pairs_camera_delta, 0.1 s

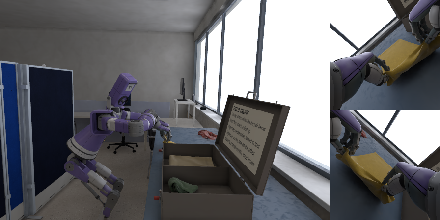R 9 236 1692, 13 98 13, 97 -15 18, 0, tips 17 45 122, 20 61 126, 3 56 125, -13 51 122. L 6 216 1865, 13 98 13, -98 11 17, 0, tips 18 -46 122, 31 -57 125, 4 -56 125, -12 -51 122. Base. Camera 543, 3 -99 -12

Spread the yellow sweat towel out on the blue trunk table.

R: position x=-16 y=+19 z=+1 rotation rx=-0.2 ry=-0.4 rz=+3.5 thumb thumb_x=+4 thumb_y=+28 thumb_z=-17 index index_x=+0 index_y=-26 index_z=-12 middle middle_x=+2 middle_y=-10 middle_z=-5 | L: position x=-16 y=+18 z=+1 rotation rx=-0.2 ry=-0.4 rz=+3.5 thumb thumb_x=+2 thumb_y=-28 thumb_z=-17 index index_x=-11 index_y=+19 index_z=-9 middle middle_x=+1 middle_y=+10 middle_z=-5 | base forward=+0 left=+0 turn_left=+0.0
